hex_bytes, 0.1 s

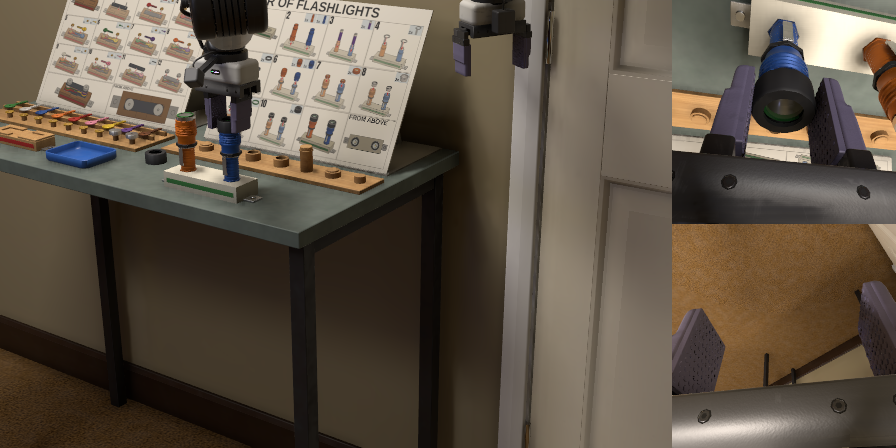R 249 403 1776, 3 100 1, 94 -3 35, 94. L -180 482 1727, -1 100 0, -82 0 57, 39. Base. Camera 609, 0 36 93, 100 1 0

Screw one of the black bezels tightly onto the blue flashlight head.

8008008008008008000008008008008067F9A83FEB800800800
